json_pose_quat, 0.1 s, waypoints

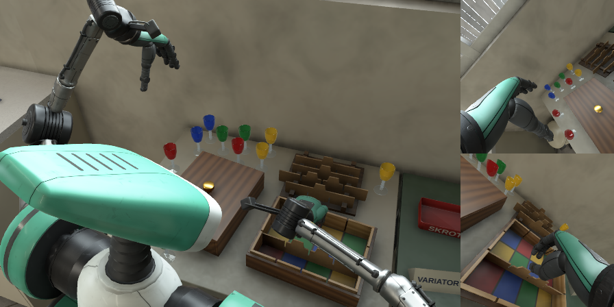R 486 -147 103, 12 -4 -99, 99 10 11, 15, tips 15 31 124, 23 62 126, 6 61 125, -10 41 59, -22 40 52. L 516 265 396, 1 1 -100, -100 0 -1, 96, tips 15 12 123, 21 -106 124, 4 -106 125, -13 -107 122, -28 -104 102. Base. Camera -97 -338 880, 62 41 -66, 53 -85 -4
{"right": {"position": [0.486, -0.147, 0.103], "rotation": [0.058, 0.671, 0.739, 0.025], "gripper": 0.015, "thumb": [0.015, 0.031, 0.124], "index": [0.023, 0.062, 0.126], "middle": [0.006, 0.061, 0.125], "ring": [-0.010, 0.041, 0.059], "little": [-0.022, 0.040, 0.052]}, "left": {"position": [0.516, 0.265, 0.396], "rotation": [0.004, -0.709, 0.705, 0.000], "gripper": 0.096, "thumb": [0.015, 0.012, 0.123], "index": [0.021, -0.106, 0.124], "middle": [0.004, -0.106, 0.125], "ring": [-0.013, -0.107, 0.122], "little": [-0.028, -0.104, 0.102]}, "base": [0.000, 0.000, 0.000]}

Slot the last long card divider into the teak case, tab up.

{"right": {"position": [0.535, -0.146, 0.111], "rotation": [0.064, 0.677, 0.733, 0.025], "gripper": 0.019, "thumb": [0.015, 0.029, 0.124], "index": [0.023, 0.064, 0.126], "middle": [0.006, 0.063, 0.125], "ring": [-0.010, 0.040, 0.064], "little": [-0.022, 0.040, 0.057]}, "left": {"position": [0.517, 0.264, 0.396], "rotation": [0.002, -0.708, 0.706, 0.002]}}
